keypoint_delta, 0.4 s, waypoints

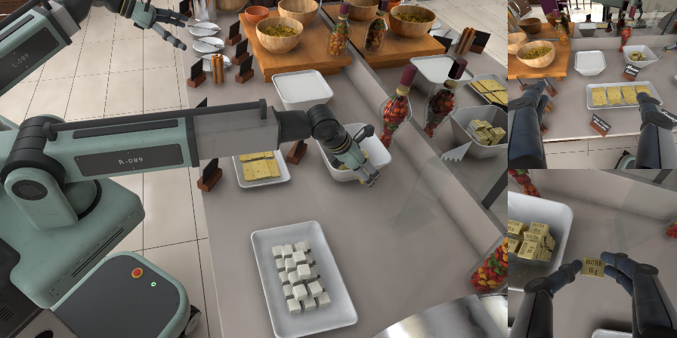R 288 674 626, 59 80 14, 42 -16 -89, 28, tips 0 -23 146, 12 19 146, -12 24 147. L -216 487 1027, 84 52 13, 12 5 -99, 126, tips 0 75 145, 12 -74 147, -12 -74 147. Camera 818, 0 72 69, 100 0 0

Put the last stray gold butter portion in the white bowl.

R490478599495498504490503536t500503499i500500500m500494499 L500500500
